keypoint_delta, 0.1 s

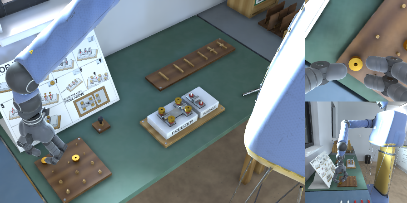R -349 1066 807, 0 100 -1, 96 0 -29, 25, tips 0 -25 159, 15 23 160, -15 23 160. Base. Camera 1111, 1 71 71, 100 -1 0

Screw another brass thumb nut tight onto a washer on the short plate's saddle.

R501506500495500504501501495t500501500i500500500m500501500
